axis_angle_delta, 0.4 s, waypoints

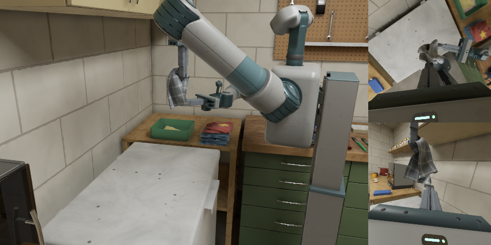R 504 41 338, 52 85 8, 85 -53 1, 2. L 463 124 482, 3 -9 -100, -22 -97 8, 2. Base. Camera -35 1243 665, 38 -87 -30, -91 -40 1

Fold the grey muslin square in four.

right position: 0.5 -1.3 1.4; rotation: -0.84 0.45 0.30 13.7; gripper: 0.0
left position: 1.1 2.9 -2.0; rotation: -0.02 -0.46 -0.89 14.7; gripper: 0.0
base: 0.0 0.0 0.0
